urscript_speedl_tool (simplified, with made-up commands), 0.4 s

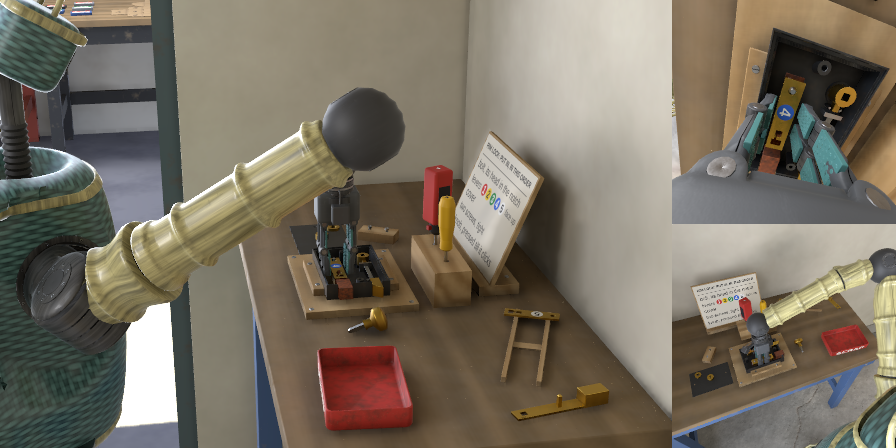R -1 801 1879, 0 100 0, 99 0 16, 31. Base. Camera 852, 0 36 93, 100 0 0

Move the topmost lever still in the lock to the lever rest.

speedl(in_tool([-0.001, 0.001, 0.001, 0.00, 0.00, 0.00]), a=5)
rq_move(205)
set_base([0.000, 0.000, 0.000])
